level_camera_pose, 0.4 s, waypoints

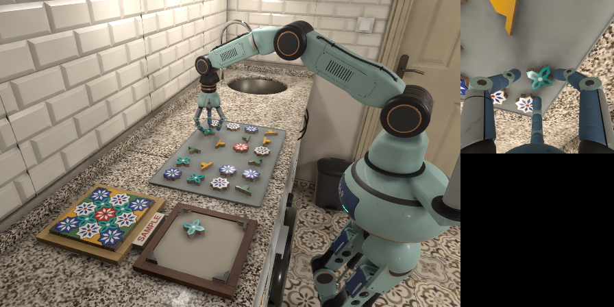R -70 553 1152, 1 100 0, -90 1 44, 62, tips 0 -39 146, 33 20 147, -34 19 146. Base. Camera 596, 1 51 86, 100 -3 0
R482638538501600500410501544062t500500500i500500500m500500500 B500500500

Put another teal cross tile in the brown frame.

R482644538501600501410501543062t500501500
